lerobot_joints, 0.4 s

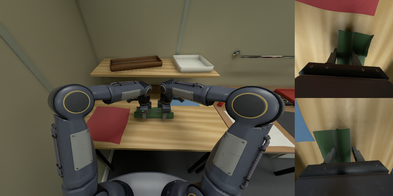R joints -11 30 12 92 -26 69 -55, 470 -108 29, 0 0 -100, -100 3 0, 54. L joints -23 39 9 85 -25 68 -49, 474 20 15, 0 0 -100, 100 -3 0, 40. Torso joints 309. Base. Head 0 42. Camera 56 0 549, 74 0 -67, 0 -100 0
{"right_j1.pos": -11.3, "right_j2.pos": 30.2, "right_j3.pos": 11.8, "right_j4.pos": 91.8, "right_j5.pos": -26.4, "right_j6.pos": 68.6, "right_j7.pos": -54.5, "right_grip.pos": 49, "left_j1.pos": -22.6, "left_j2.pos": 39.2, "left_j3.pos": 9.4, "left_j4.pos": 85.5, "left_j5.pos": -25.2, "left_j6.pos": 68.5, "left_j7.pos": -49.2, "left_grip.pos": 37, "t1.pos": 309.0, "forward.pos": 0.0, "left.pos": 0.0, "turn_left.pos": 0.0, "pan.pos": -0.1, "tilt.pos": 42.1}

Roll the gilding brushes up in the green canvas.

{"right_j1.pos": -11.0, "right_j2.pos": 30.9, "right_j3.pos": 11.5, "right_j4.pos": 92.9, "right_j5.pos": -26.9, "right_j6.pos": 66.6, "right_j7.pos": -54.2, "right_grip.pos": 49, "left_j1.pos": -22.5, "left_j2.pos": 39.2, "left_j3.pos": 9.4, "left_j4.pos": 85.5, "left_j5.pos": -25.2, "left_j6.pos": 68.4, "left_j7.pos": -49.3, "left_grip.pos": 34, "t1.pos": 308.9, "forward.pos": 0.0, "left.pos": 0.0, "turn_left.pos": 0.0, "pan.pos": -0.1, "tilt.pos": 42.2}
